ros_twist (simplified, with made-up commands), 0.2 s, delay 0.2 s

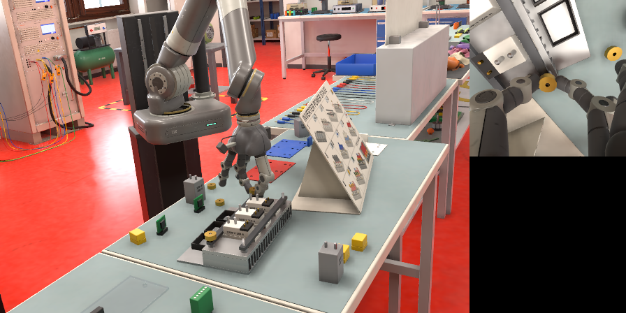R 529 59 80, 0 0 -100, -98 -21 0, 19, tips 0 -23 175, 30 101 174, 0 20 177, -30 104 172. Base. Camera 1642 -448 606, -87 36 -34, 41 91 -8

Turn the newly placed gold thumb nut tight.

twist: {linear: {x: 0.000, y: 0.000, z: -0.002}, angular: {x: 0.01, y: -0.01, z: 0.43}}
gripper: {position: 0.021}
thumb: {thumb_x: 0.000, thumb_y: -0.044, thumb_z: 0.011}
index: {index_x: 0.000, index_y: 0.008, index_z: -0.007}
middle: {middle_x: 0.000, middle_y: 0.069, middle_z: 0.021}
ring: {ring_x: 0.000, ring_y: 0.007, ring_z: -0.003}
cmd_vel: {linear: {x: 0.000, y: 0.000}, angular: {z: 0.00}}
